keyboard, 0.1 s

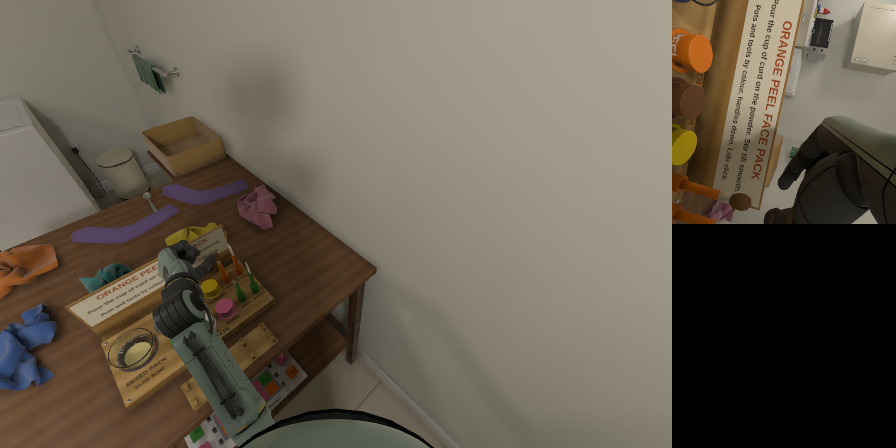R -358 611 505, 23 45 86, -95 -9 30, 13, tips 19 34 149, 20 79 150, 8 52 89, -13 48 79. Base. Head 0 44. Camera 814, 0 70 72, 100 0 0

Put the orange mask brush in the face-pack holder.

> d8 r14 s12 z13 thumb 0 -4 0 index 0 4 0
